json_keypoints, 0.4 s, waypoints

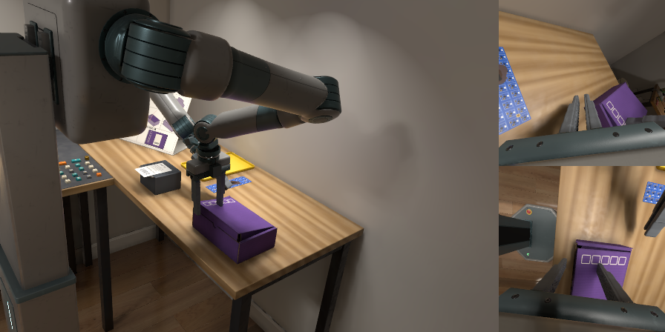R 391 8 101, 6 -1 -100, 100 0 6, 74. L 552 121 79, 26 -72 -64, -30 -69 65, 13. Base. Camera -283 -891 766, 62 67 -42, 76 -64 10
{"right": {"points": [383.3, 8.8, 220.3, 343.9, 8.0, 97.5, 438.1, 7.9, 103.6]}, "left": {"points": [520.9, 207.0, 156.4, 547.2, 109.2, 89.9, 557.0, 132.1, 68.3]}, "base": [0.0, 0.0, 0.000]}

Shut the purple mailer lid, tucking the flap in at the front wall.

{"right": {"points": [385.6, 9.3, 199.9, 340.5, 9.4, 79.1, 434.7, 8.6, 80.7]}, "left": {"points": [411.7, 223.2, 183.3, 473.0, 142.2, 115.4, 495.7, 180.9, 105.4]}, "base": [0.3, -0.1, 0.000]}
